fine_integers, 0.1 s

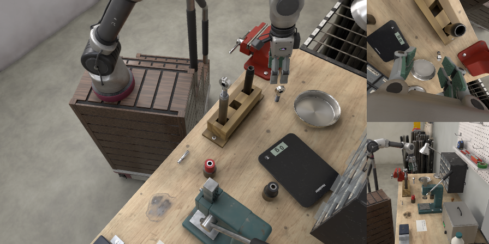R 332 559 219, 10 11 -99, -99 -9 -11, 64. Camera 1003 432 950, -51 -15 -84, -18 98 -7
33155,55890,21915,-22146,20152,-39,6385

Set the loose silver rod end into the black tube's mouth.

31628,57343,18927,-23981,19245,-111,6383
